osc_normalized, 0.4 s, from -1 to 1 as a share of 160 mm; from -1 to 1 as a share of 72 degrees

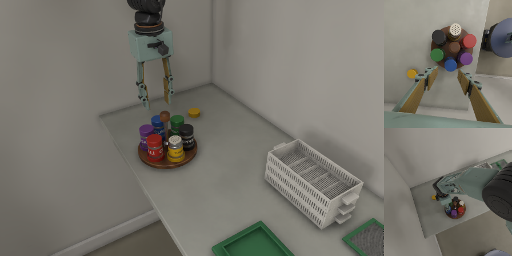R 765 306 166, 1 1 -100, -100 4 0, 67. Camera 406 -578 694, 40 72 -57, 86 -50 -3

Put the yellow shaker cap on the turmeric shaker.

[0.370, 0.124, -0.025, 0.000, 0.000, 0.000, 0.24]
